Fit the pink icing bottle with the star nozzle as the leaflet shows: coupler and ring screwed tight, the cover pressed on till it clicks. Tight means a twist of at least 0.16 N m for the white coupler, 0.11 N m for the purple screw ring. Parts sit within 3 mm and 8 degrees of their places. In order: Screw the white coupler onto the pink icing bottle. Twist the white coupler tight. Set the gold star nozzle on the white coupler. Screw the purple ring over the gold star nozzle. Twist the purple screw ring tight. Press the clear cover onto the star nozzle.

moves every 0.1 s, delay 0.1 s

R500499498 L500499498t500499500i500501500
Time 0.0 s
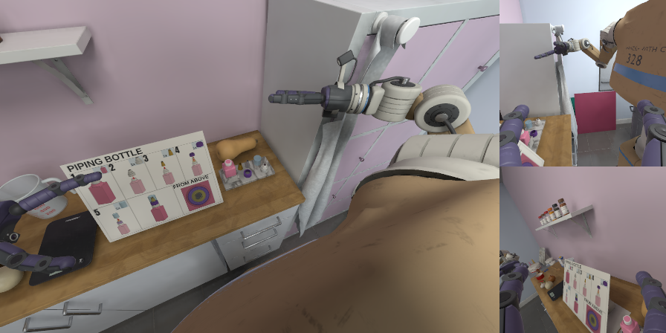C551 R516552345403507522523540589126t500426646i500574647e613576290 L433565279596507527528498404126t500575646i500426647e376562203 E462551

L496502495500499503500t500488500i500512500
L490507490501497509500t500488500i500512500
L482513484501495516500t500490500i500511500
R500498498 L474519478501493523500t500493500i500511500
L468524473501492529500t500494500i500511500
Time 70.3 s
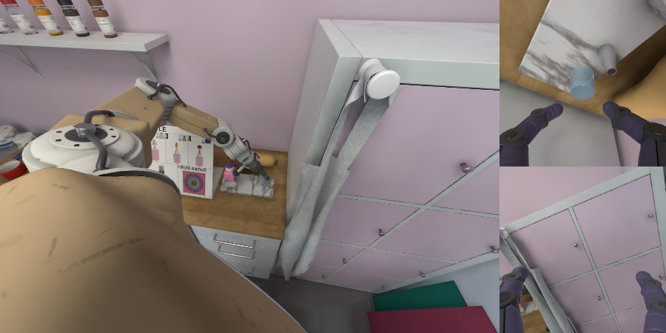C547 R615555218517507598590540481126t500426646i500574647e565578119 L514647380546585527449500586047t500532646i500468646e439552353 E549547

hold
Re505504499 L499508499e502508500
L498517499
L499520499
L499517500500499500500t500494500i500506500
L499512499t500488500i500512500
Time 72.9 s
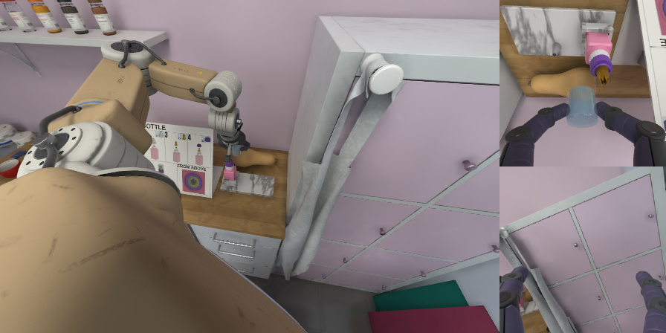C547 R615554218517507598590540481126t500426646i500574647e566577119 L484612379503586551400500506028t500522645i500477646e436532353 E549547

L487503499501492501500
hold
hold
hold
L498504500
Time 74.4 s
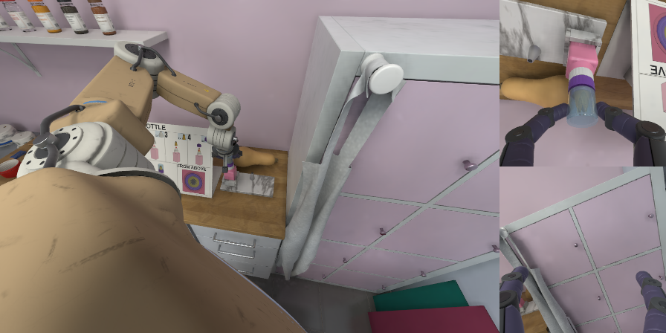C547 R615553218517507598590540481126t500426646i500574647e566577119 L478623379496585553400499493028t500522645i500477646e438534354 E549547

L499504499
L499504499
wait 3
L499502499t500483494i500526490
L499501499500500500500t500489496i500518494
L499500499t500496499i500506499
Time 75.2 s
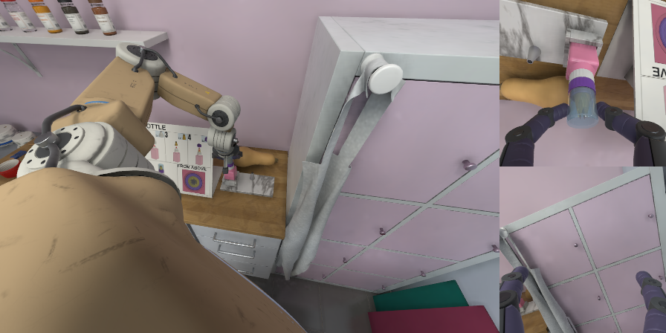C546 R616553218517507598590540481126t500426646i500574647e566577119 L478624380496585553400500493028t500522645i500477646e439535355 E549547

L499499499t500501500i500499500
Lt500502500i500497500
Lt500504500i500495500
Lt500510500i500490500
hold
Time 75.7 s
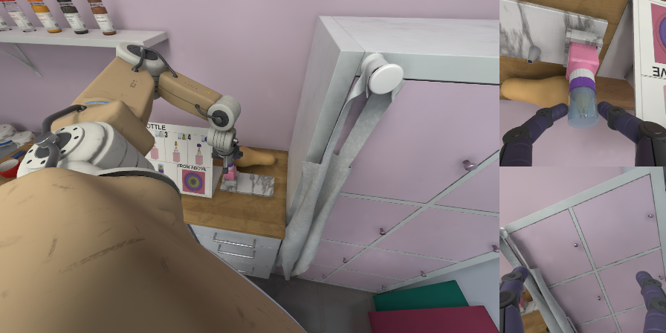C547 R616553218517507598590540481126t500426646i500574647e566577119 L478624379496585553400500493035t500526645i500474646e439535354 E549547

hold
L499497499t500506501i500494501
L499491499
L500483498
L503476493
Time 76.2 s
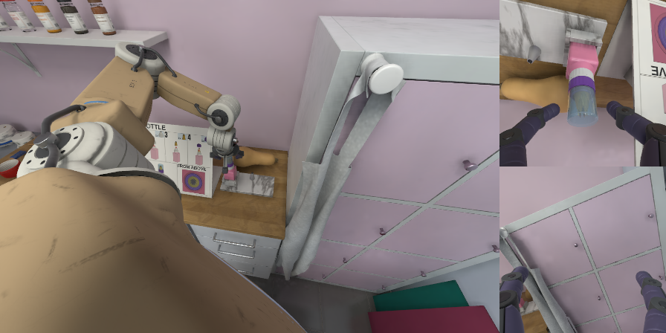C547 R615553218517507598590540481126t500426646i500574647e566577119 L478623379496585553400500493057t500538646i500463647e438534354 E549547

L508472487e515478501
L514475478e532469502
L516481473e544466500
L515487472e547471497
L513492476e541480495
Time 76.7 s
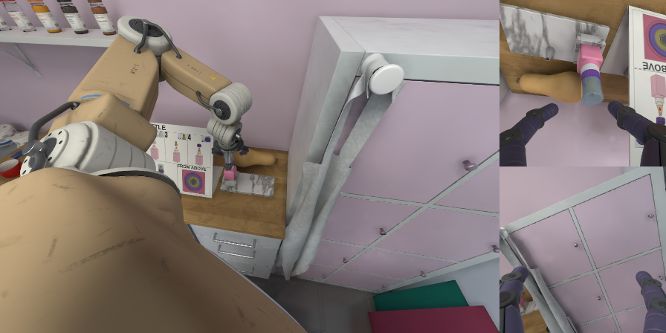C547 R616554218517507598590540481126t500426646i500574647e566577119 L483611371497585553400500494059t500539646i500462647e449523354 E549547

L510495481e534486494
L506497486e524490495
L502499492e513495497
hold
hold
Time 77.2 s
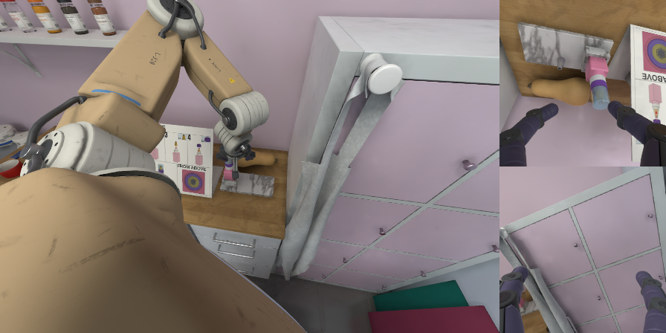C547 R615554218517507598590540481126t500426646i500574647e565577119 L488609362496584553400500493059t500539646i500462647e464515352 E549547

L499499500
hold
hold
hold
hold
